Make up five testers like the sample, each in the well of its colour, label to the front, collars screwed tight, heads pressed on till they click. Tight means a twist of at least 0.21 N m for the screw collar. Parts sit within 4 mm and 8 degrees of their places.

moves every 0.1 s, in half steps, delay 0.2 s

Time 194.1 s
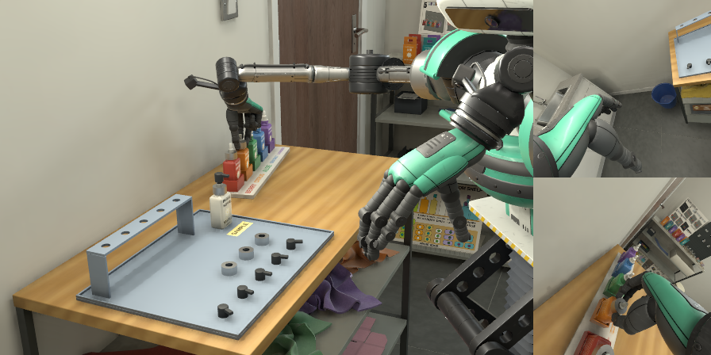C520 R477631677500600500524500597026t515526625i524567625m506567626r490543556l478542551e556586661 L542590442500600501599499517096t515512623i521394624m504394625r487393622l472396602e625597422

R502500498498386500500m500505499r500500504l500498505
R500500498498386500500t500497500r500499505l500499504
R500500500498388500500r500499503l501499506e568460519
R500498500498398502500r500497504
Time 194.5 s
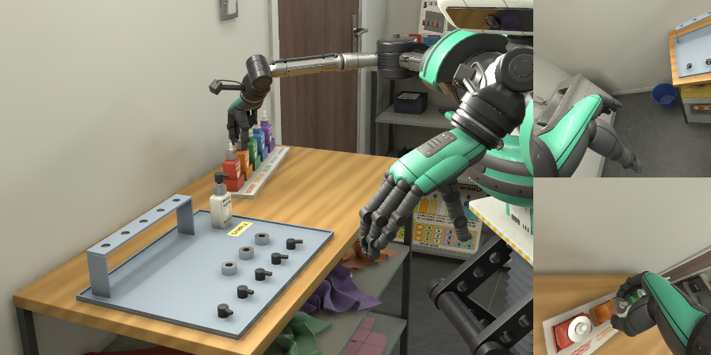C520 R477631677501600500450500586036t515521625i524572625m506572626r490542558l478540552e574578670 L542590442500600501599499517096t515512623i521394624m504394625r487393622l472396602e625597422

R500498502498408502500l501499504
R499498504498414502500r500498503l500500502
R499498504498416502500r500500502
R497498504498416502500l500500501
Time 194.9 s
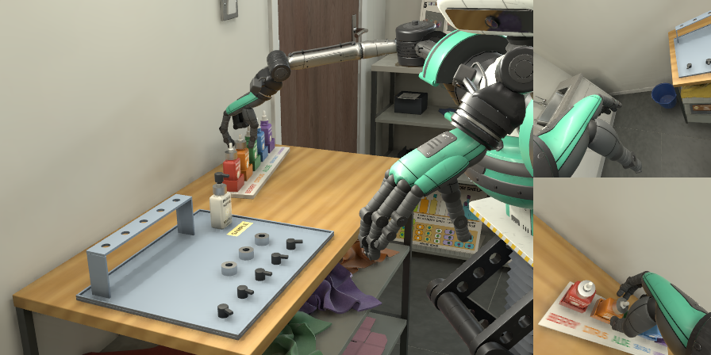C520 R477631677502600500404502528038t515520625i524573625m506574625r490540563l479539558e584572673 L542590442500600501599499517096t515512623i521394624m504394625r487393622l472396602e625597422

R498500502498412502500r500501501
R498500502498406502500r500501501
R498498500500406500500
R498500500500412500500
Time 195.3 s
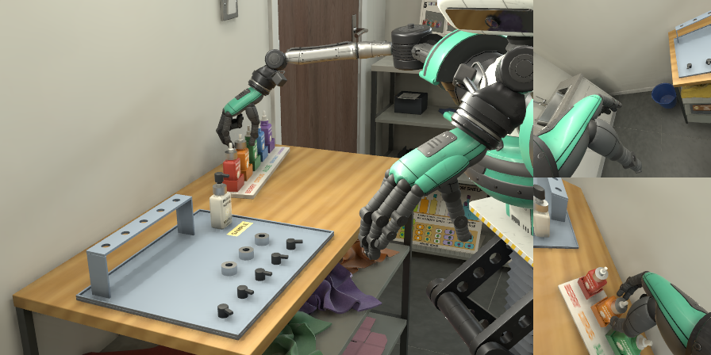C520 R477631678501600500406501466038t515520625i524573625m506574625r490540565l479539560e580575672 L542590442500600501599500517096t515512623i521394624m504394625r487393622l472396602e625597422

R498502502500416498500e390524445
R500500500500438498500
R501496496500472498500
R504500499500494498500
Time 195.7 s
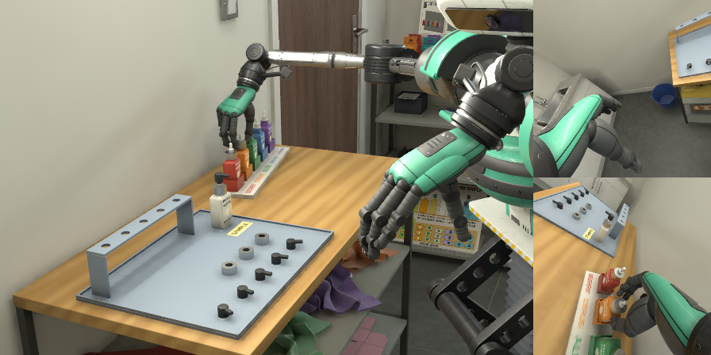C520 R477631678500600500446500416038t515520625i524573625m506574625r490540566l479539560e561582664 L542590442500600501599500517096t515512623i521394624m504394625r487393622l472396602e625597422

hold
Rt500501500
Rt500506500i500495500m500495500
R502500500
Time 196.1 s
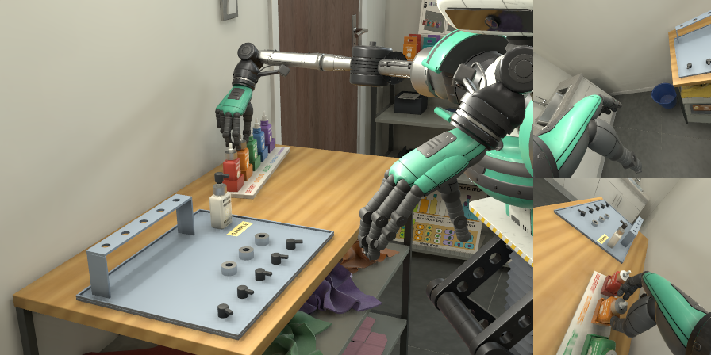C520 R477630677500600500457500410038t515520625i524573625m506574625r490540566l479539560e556582661 L542590442500600501599500517096t515512623i521394624m504394625r487393622l472396602e625597422

Rt500505500i500495500m500495500
R502500502t500505500i500495500m500495500
Rt500504500i500495500m500495500
Rt500502500i500499500m500495500
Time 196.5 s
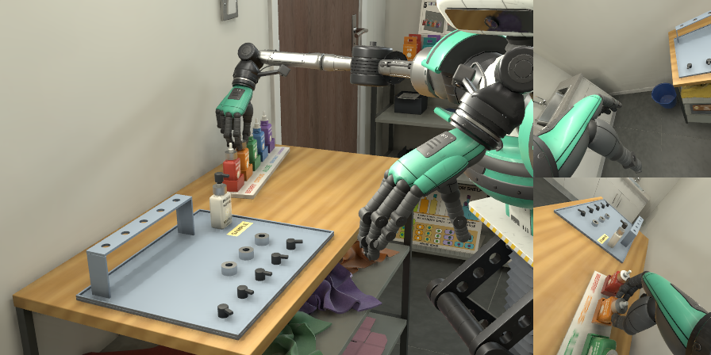C520 R477631677500600500457500410028t515526625i524568625m506569625r490540566l479539560e556582661 L542590442500600501599499517096t515512623i521394624m504394625r487393622l472396602e625597422

Rt500504499i500498499m500499499
Rt501510497i499496498m500497498r500500498l500500498
R502500502500516500500t501513496i499494498m500496497r500500497l501500497
R500500502500542500500t501510497i499495499m500496498
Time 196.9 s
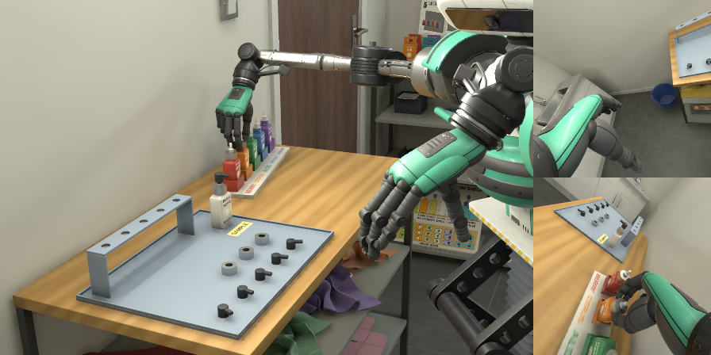C520 R477631677500600500457500410024t515527625i524566625m506566625r490541566l479539560e556582661 L542590442500600501598499517096t515512623i521394624m504394625r487393622l472396602e625597422

R502500500500572500500t501510498i499494499m500495499r500500497l501501497
R502498500502596500500t501511498i499493499m500494499r500500497
R504500501500602502500t501513497i499492498m499493498l500500498
R502500498499594504500t502514496r499500497l500500498
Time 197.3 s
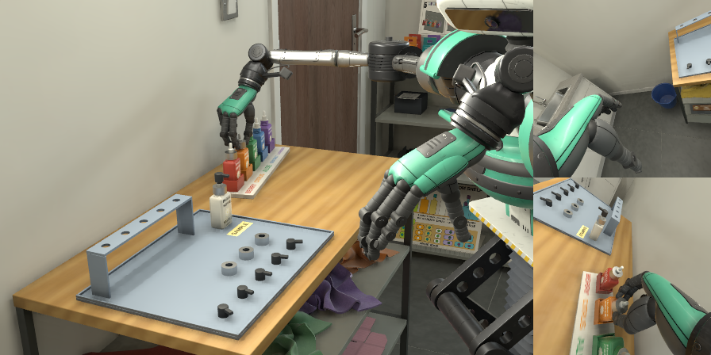C520 R477631678501600500426501432023t515528624i524566625m507567625r491540562l479540556e567580667 L542590442500600501599499517096t515512623i521394624m504394625r487393622l472396602e625597422

R502500498500588502500l500500498
R500502498500586502500r500501497l500501498
R500500498500584500500l500501498
R500500498500584500500
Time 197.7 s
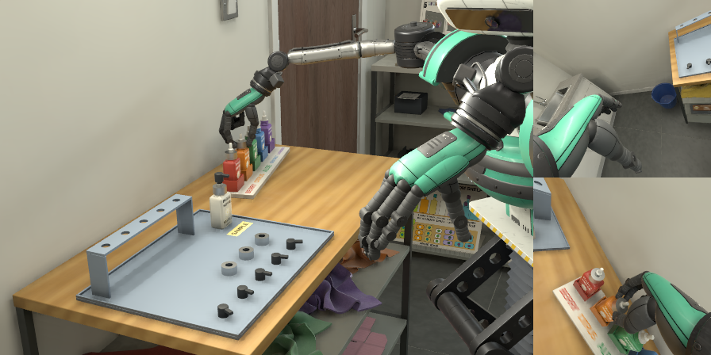C520 R477631678501600500400501494022t515529624i524566625m506566625r490540559l479540554e583573672 L542590442500600501598499517096t515512623i521394624m504394625r487393622l472396602e625597422

R500500500500592500500r499501498l500501498
R500500500502602500500
R500500500502608500500
R500500500502612500500
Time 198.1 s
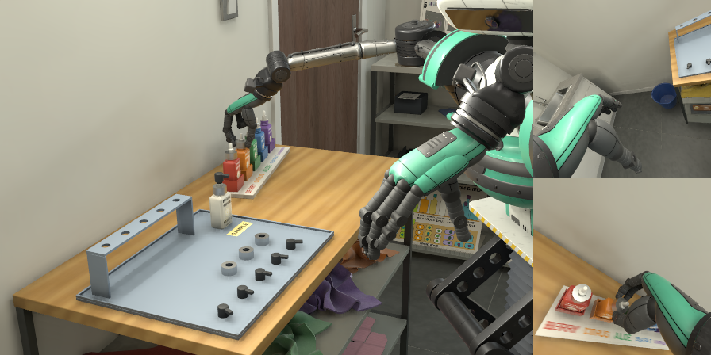C520 R477631678500600499417501556022t515529624i524566625m506566625r490542557l478541551e584572672 L542590442500600501598499517096t515512623i521394624m504394625r487393622l472396602e625597422

R500500500500612500500r500501500e412548469
R500500500500612500500
R498500500500614498500
R500502498501604496500
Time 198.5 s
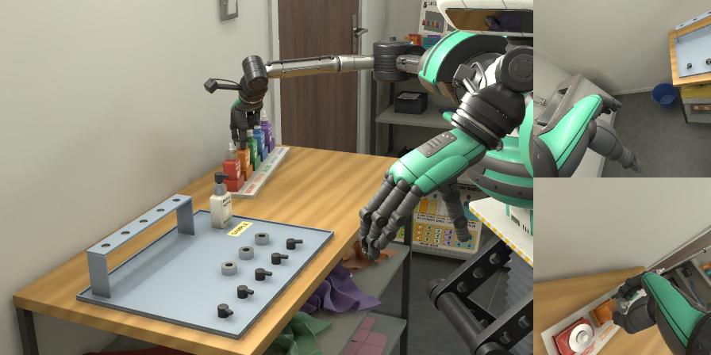C520 R477631678499600499483501599022t515529624i524566625m506566625r490542556l478542551e570580669 L542590442500600501599499517096t515512623i521394624m504394625r487393622l472396602e625597422

R503500496501562496500
R503500496500522498500
hold
hold
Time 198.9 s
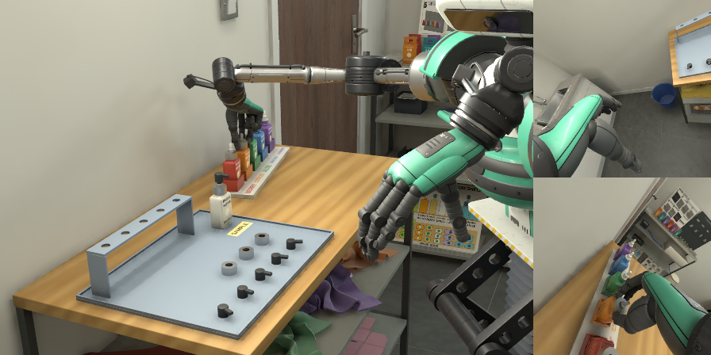C520 R477631677499600500541501591022t515529624i524566625m506566625r490542556l478542551e553587659 L542590442501600501599499517096t515512623i521394624m504394625r487393622l472396602e625597422

hold
Rt501513497
Rt501506499i499497499m500497499
R500500500500494500500t500499500i500501500m500501500
R500500500500476500500
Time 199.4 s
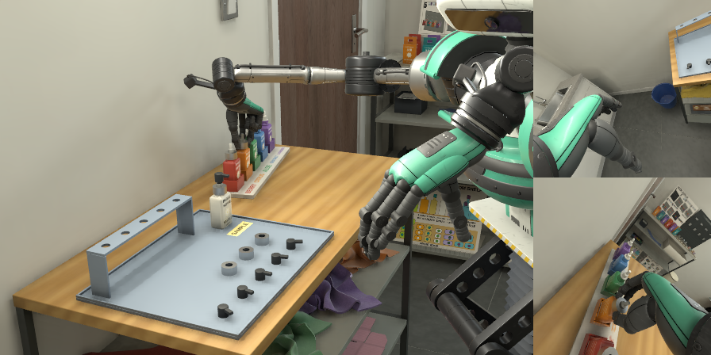C520 R477631677499600500541501591022t515529624i524566625m506566625r490542556l478542551e553587658 L542590442500600501598499517096t515512623i521394624m504394625r487393622l472396602e625597422

R502500502500454500500t500499500i500502500m500502500
R502498502500424500500t500498500i500502500m500502500
R500498500500400500500t500497500i500503500m500504500
R502498500500390500500t500494500i500505500m500505500r500498503l500499501
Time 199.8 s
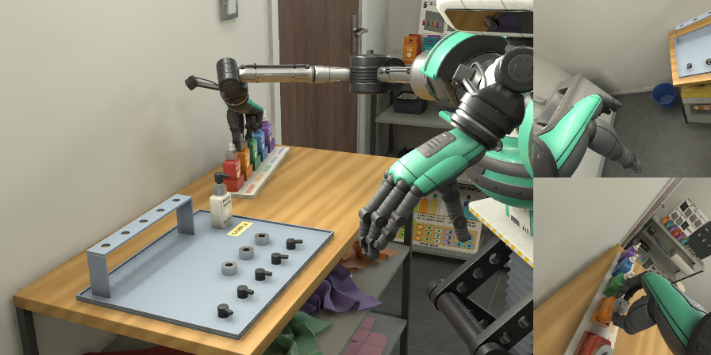C520 R477631677500600500524500597025t515527624i524567625m506567625r490542556l478542551e557586661 L542590442500600501599499517096t515512623i521394624m504394625r487393622l472396602e625597422

R502498500500386500500t499494500r500498506l501498505
R500498498498386500500t500497500r500498506l500499504
R500498498498388500500t500499500r500500503l500499503
R500498500498398502500m501500500r500500502l500500502
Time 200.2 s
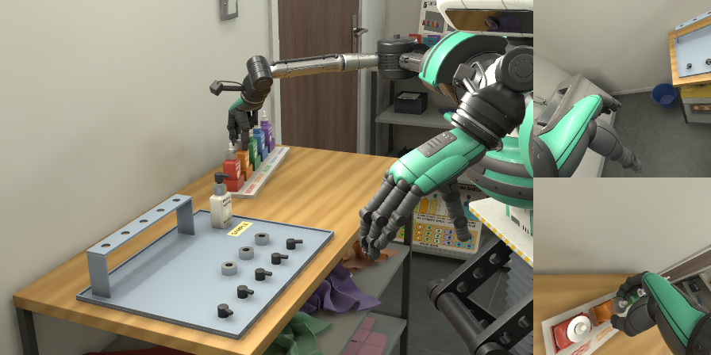C520 R477631678501600500450500587036t515521624i524572625m506573625r490541559l478540552e575578670 L542590442500600501599499517096t515512623i521394624m504394625r487393622l472396602e625597422

R500498502498410502500r500500502
R499498504498416502500r500499503l501500502
R497498504498418502500r500500502
R497498504498418502500r500500502l500500502
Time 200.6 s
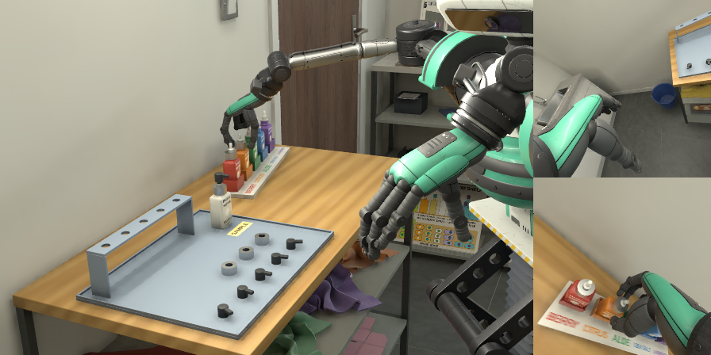C520 R478631677502600500404502529037t515520624i524573625m506573625r490540563l478540556e584571673 L542590442500600501598499517096t515512623i521394624m504394625r487393622l472396602e625597422

R498498502498412502500l500500502
R498498502498406502500
R498498500500404502500
R498500500500410500500e407536464
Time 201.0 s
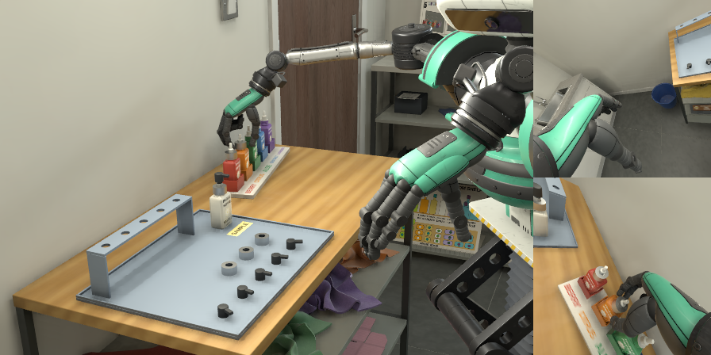C520 R477631678501600500405501468037t515520624i524573625m507573625r490540565l478540558e580574672 L542590442500600501599500517096t515512623i521394624m504394625r487393622l472396602e625597422

R498500500500414498500
R498498498500436498500
R503502496500470498500
hold
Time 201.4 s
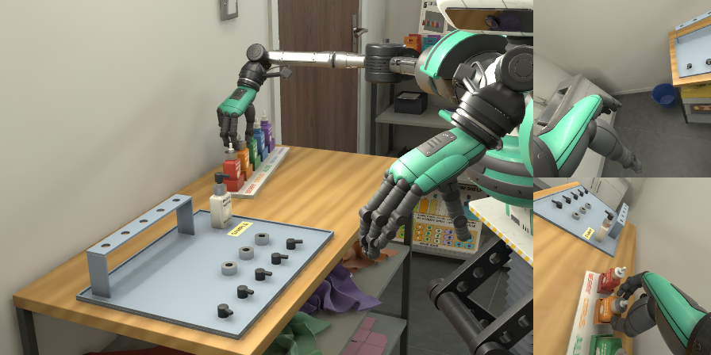C520 R477631678500600500445500416037t515520624i524573625m507573625r490540566l478540559e562582665 L542590442500600501598500517096t515512623i521394624m504394625r487393622l472396602e625597422

hold
hold
hold
R498500500t500504500i500497500m500497500
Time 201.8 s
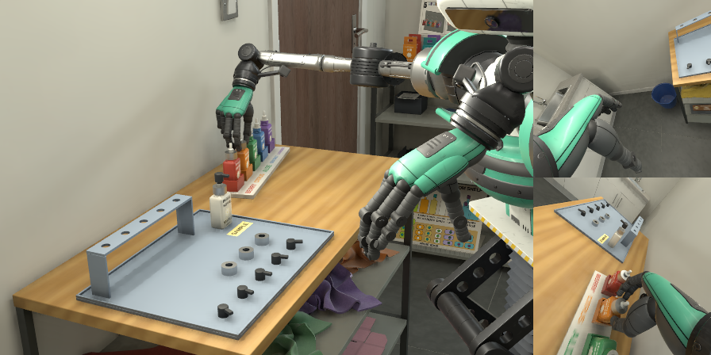C520 R477631677500600500457500410037t515520624i524573625m507573625r490540566l478540559e556583661 L542590442500600501599499517096t515512623i521394624m504394625r487393622l472396602e625597422

R498500500t500505500i500495500m500495500
R498500500t500505500
Rt500505500i500495500m500495500
Rt500504500i500495500m500495500
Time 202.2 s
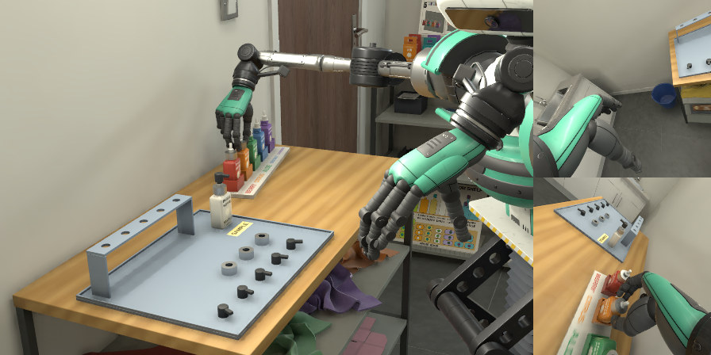C520 R477631677500600500457500410032t515523624i524571625m507571625r490540566l478540559e556583661 L542590442500600501598499517096t515512623i521394624m504394625r487393622l472396602e625597422

Rt500504500i500495500m500495500
Rt500501500i499499500m500499500
R500500500500504500500t500507498i499498499m500498499
R500500502500526500500t501512497i499495499m499496498r500500497l501500498
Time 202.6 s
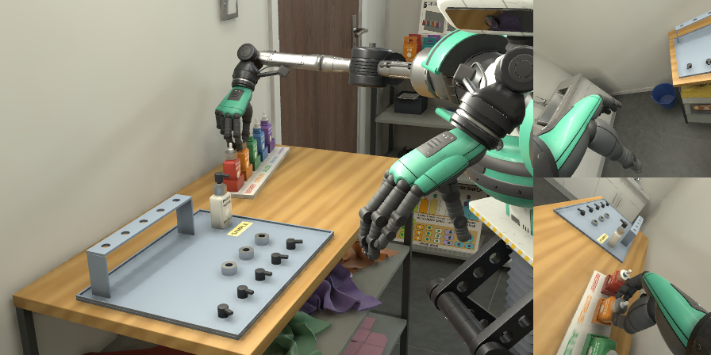C520 R477631677500600500457500410024t515526625i524566626m507565626r490540566l478540559e555583661 L542590442500600501599499517096t515512623i521394624m504394625r487393622l472396602e625597422

R502500502500554500500t501516495i499493498m499494497
R504498501500582502500t502514496r500500497l501500497
R504498501500600502500t502514497i499492498m500493498r500500497
R502498498500600502500l500500498
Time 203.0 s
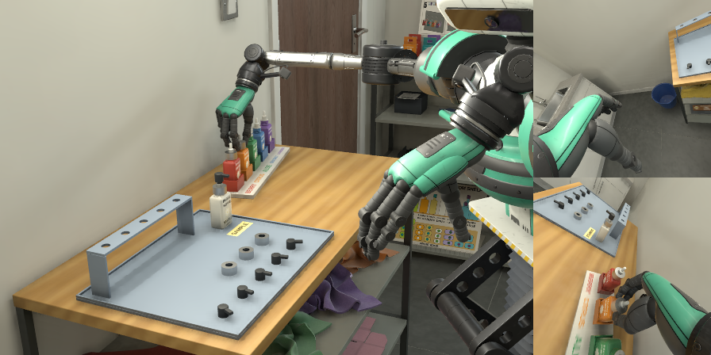C520 R476631678501600500434501425022t514528624i524566626m506565625r490540563l479540557e563582666 L542590442500600501599499517096t515512623i521394624m504394625r487393622l472396602e625597422

R500498498500592502500r500500497l500500498
R500500498500586502500e543478510
R500500498500584502500t502514496r500501497l500501498
R502500498500584502500
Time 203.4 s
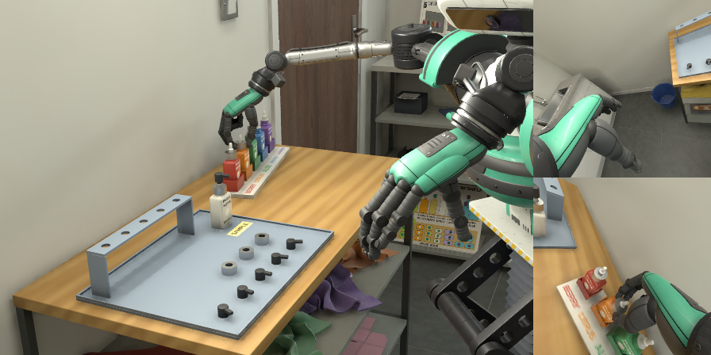C520 R477631678501600500401501485022t514528625i524566625m506565625r490540560l479540555e581573672 L542590442500600501598499517096t515512623i521394624m504394625r487393622l472396602e625597422

R502500498502588500500t503514496r500501498l500501498
R500500500502596500500
R498500500502604500500r500501498l500501498
R498500500502608500500
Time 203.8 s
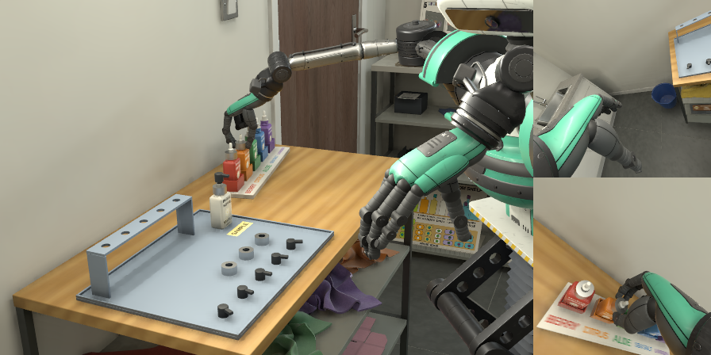C520 R477631677500600499411501547022t514528624i524566626m506565625r490541558l478541553e584572673 L542590442500600501598500517096t515512623i521394624m504394625r487393622l472396602e625597422

R500498500502612498500
R500498500500614498500r499502499
R500498500500614498500
R500500498500612498500e401536441
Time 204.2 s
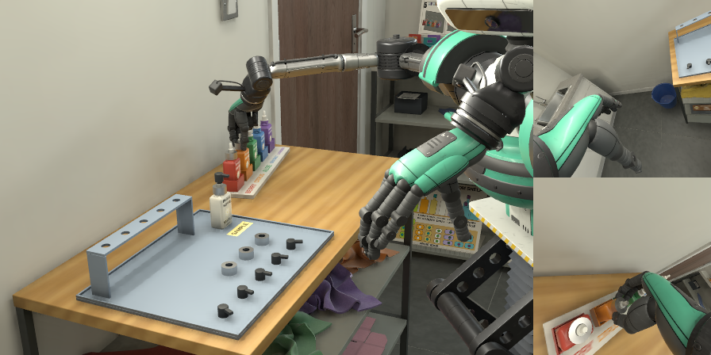C520 R477631677499600499471500596022t515528624i524566626m506565625r490542556l478542551e572579669 L542590442500600501598500517096t515512623i521394624m504394625r487393622l472396602e625597422

R501500496502588498500
R503498496503544496500
R502500498500512498500
hold
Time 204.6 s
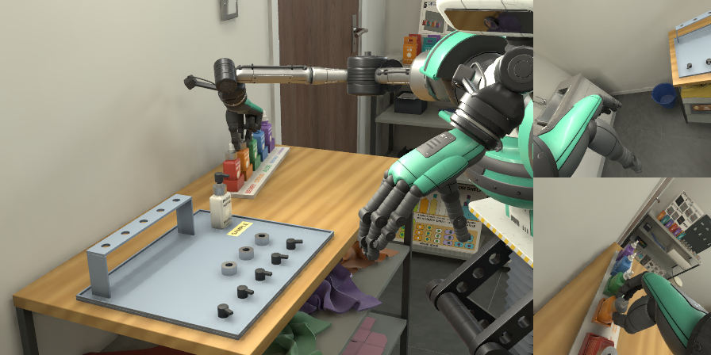C520 R477631677499600500539500592022t515528624i524566626m506565625r490543556l478542551e554587659 L542590442500600501599499517096t515512623i521394624m504394625r487393622l472396602e625597422

hold
hold
Rt502511497i499494498m500495498
R502498500500496500500t501504499i500498499m500498499
R502498500500476500500t500499500i500501500m500501500
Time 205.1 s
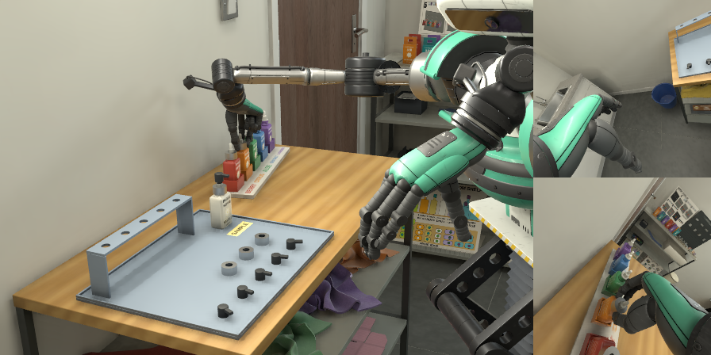C520 R477632677499600500540500592022t515528624i524566626m506565625r490543556l478542551e552588658 L542590442500600501598499517096t515512623i521394624m504394625r487393622l472396602e625597422

R500498500500454500500t500499500i500501500
R502498500500428500500t500498500i500502500m500502500
R502498500498410500500t500498500i500502500m500503500
R502500500498400500500t500495500i500505500m500506500r500499501l500499501
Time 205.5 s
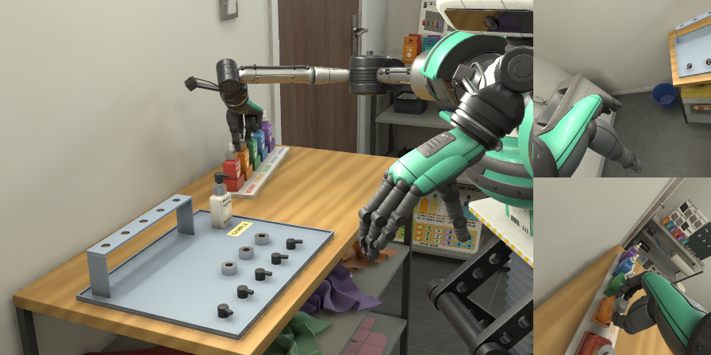C520 R477632677500600500524500597025t515526625i524567626m506566626r490543556l478542551e556587661 L542590442500600501599499517096t515512623i521394624m504394625r487393622l472396602e625597422

R500500500500398500500t500495500i499505500m500506500r500499502
R500500500500398500500m500504500r500498506l501498505
R502498500498398500500r500499504l501499503
R502498502498400500500r501498504l501499506
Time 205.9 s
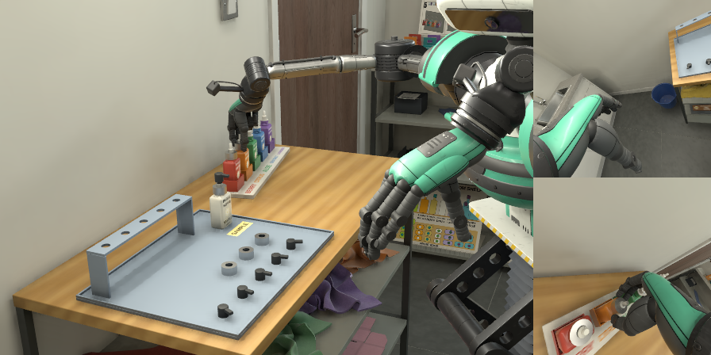C520 R477632677500600500456500590034t515522625i524572626m506572626r490542557l478541552e573579670 L542590442500600501599499517096t515512623i521394624m504394625r487393622l472396602e625597422

R502498502498408502500r500499505
R499498504497438504500l500499504
R497498504499474504500l500500502
hold
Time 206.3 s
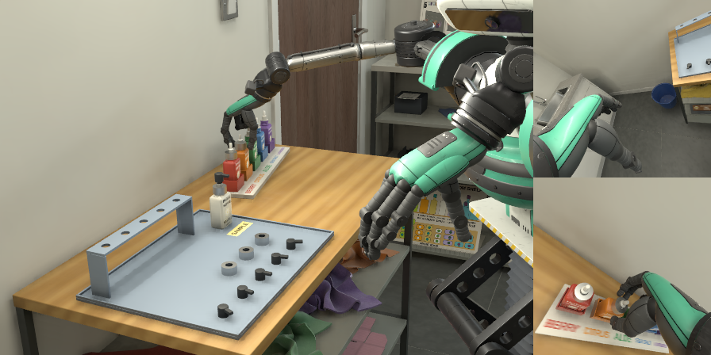C520 R477632677501600500408501538037t515520625i523573625m506573626r490540563l479539558e584571672 L542590442500600501598499517096t515512623i521394624m504394625r487393622l472396602e625597422

R500498500r500500501
Rt500502500i500498500m500498500
Rt500505500i500495500m500494500
R502500500t500505500i500495500
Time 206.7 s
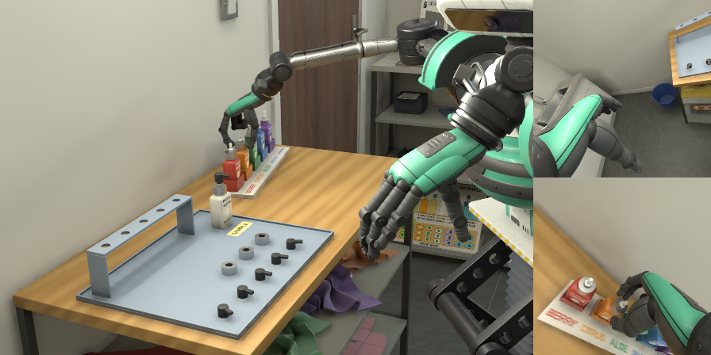C520 R477631678500600500404500527038t515520625i523573625m506573626r490540566l478539560e585571673 L542590442500600501599499517096t515512623i521394624m504394625r487393622l472396602e625597422

Rt500505500i500495500m500494500
Rt500505500i500495500m500494500
Rt500504500i500494500m500494500
Rt500501500i500499500m500499500
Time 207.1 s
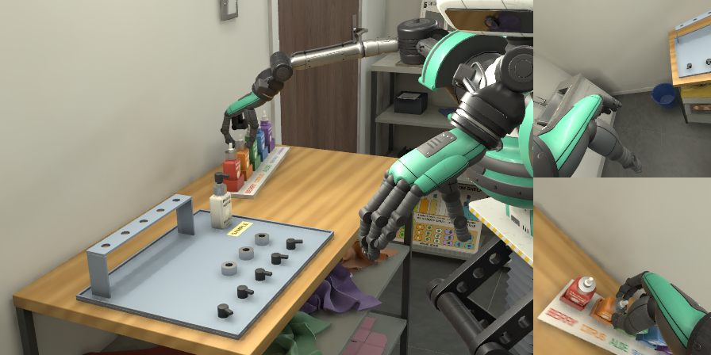C520 R477631678499600500404499528026t515526625i524568626m506567626r490540566l478539560e585570673 L542590442500600501599499517096t515512623i521394624m504394625r487393622l472396602e625597422

Rt501511497i499495498m500495497r500500499l501500499
R500502498500502498500t502524492i499490496m499490495r500500497l501500497
R500500498500522498500t503533487i498484495m499484493
R500500498500546500500i498485495r500500497
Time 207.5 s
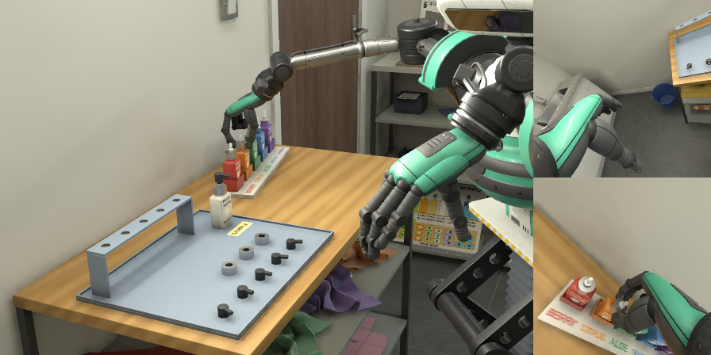C520 R477631678500600500404500528023t516527625i524565625m506565625r490540566l479539559e585570673 L542590442500600501599499517096t515512623i521394624m504394625r487393622l472396602e625597422

R500498500500548502500i497484495m500484493r500500497l501500498
R500498500500538500500l501500498
R500498500500542500500r500500497l500500498
R502498500500554500500r500501497l500500498
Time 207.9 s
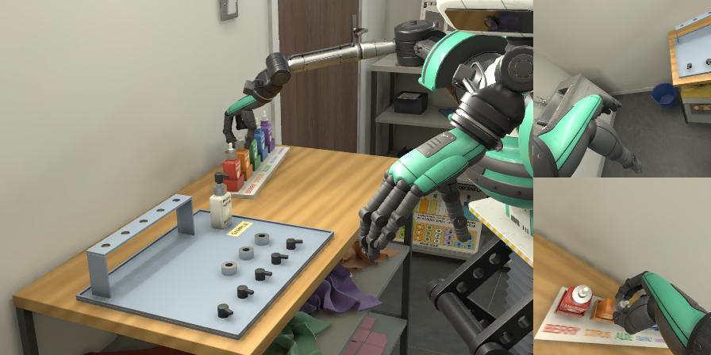C520 R477632677500600500415500553020t514529624i524565625m506565625r490540562l479539556e583571672 L542590442500600501598499517096t515512623i521394624m504394625r487393622l472396602e625597422

R500500498500552500500
R500498498500542500500t505531488r500501498l500501498
R500498500500534498500
R500498500500532498500
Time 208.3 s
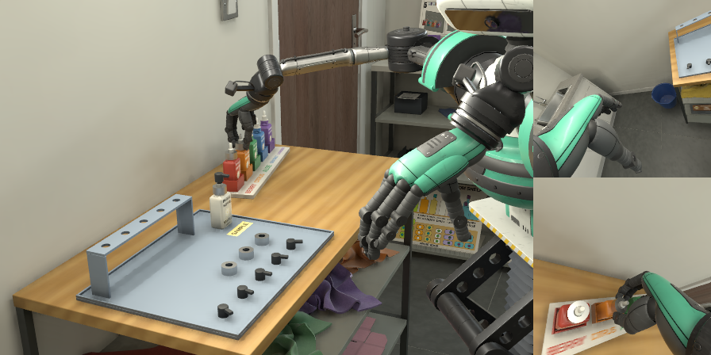C520 R477632677499600499439500579020t514529624i524565625m507565625r490540559l479540554e579575672 L542590442500600501598499517096t515512623i521394624m504394625r487393622l472396602e625597422

R500498498500532500500t506531487r500501498l500501498
R502500498500532500500
R502500500502532500500e473508491
R502498500500534498500t508531488r499502499
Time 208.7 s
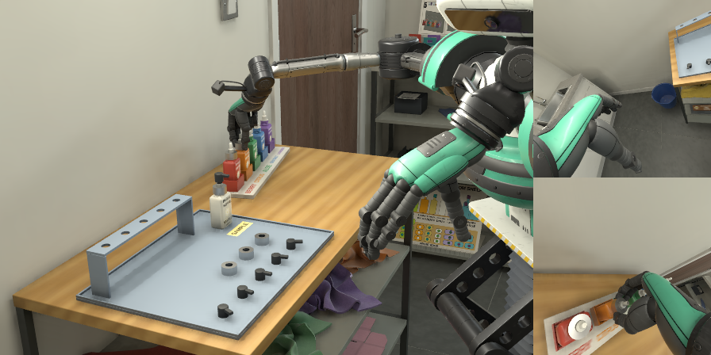C520 R477632677499600499459500591020t513529624i524564625m507565625r490541557l478541552e573579670 L542590442500600501599499517096t515512623i521394624m504394625r487393622l472396602e625597422

R500498500500534498500
R500500500500534500500
R502500498500534500500t512531487m498482492l500501500
R504498499500532500500
